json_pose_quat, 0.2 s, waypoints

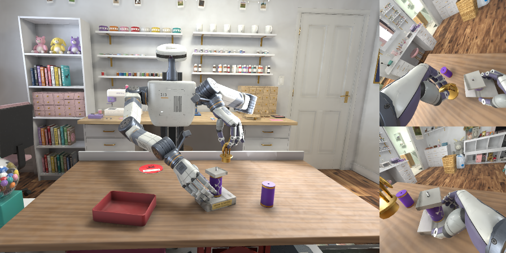R 739 144 58, -5 74 -67, 99 11 4, 74, tips 15 2 125, 21 91 126, 4 92 125, -13 92 122, -28 94 107. L 681 215 200, 1 1 -100, -67 -74 -1, 11, tips 15 -32 124, 21 -58 125, 4 -59 125, -12 -54 122, -28 -88 110. Base. Camera 1500 23 439, -98 6 -21, 6 100 2
{"right": {"position": [0.739, 0.144, 0.058], "rotation": [0.292, -0.604, -0.684, -0.286], "gripper": 0.074, "thumb": [0.015, 0.002, 0.125], "index": [0.021, 0.091, 0.126], "middle": [0.004, 0.092, 0.125], "ring": [-0.013, 0.092, 0.122], "little": [-0.028, 0.094, 0.107]}, "left": {"position": [0.681, 0.215, 0.200], "rotation": [0.005, -0.933, 0.359, -0.001], "gripper": 0.011, "thumb": [0.015, -0.032, 0.124], "index": [0.021, -0.058, 0.125], "middle": [0.004, -0.059, 0.125], "ring": [-0.012, -0.054, 0.122], "little": [-0.028, -0.088, 0.110]}, "base": [0.000, 0.000, 0.000]}

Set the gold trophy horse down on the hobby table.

{"right": {"position": [0.738, 0.143, 0.046], "rotation": [0.303, -0.609, -0.680, -0.274], "middle": [0.004, 0.091, 0.125], "ring": [-0.019, 0.097, 0.122], "little": [-0.028, 0.093, 0.108]}, "left": {"position": [0.642, 0.246, 0.159], "rotation": [0.005, -0.927, 0.375, 0.007], "gripper": 0.000, "thumb": [0.016, -0.049, 0.118], "index": [0.021, -0.049, 0.122], "middle": [0.004, -0.052, 0.122], "little": [-0.028, -0.089, 0.110]}}
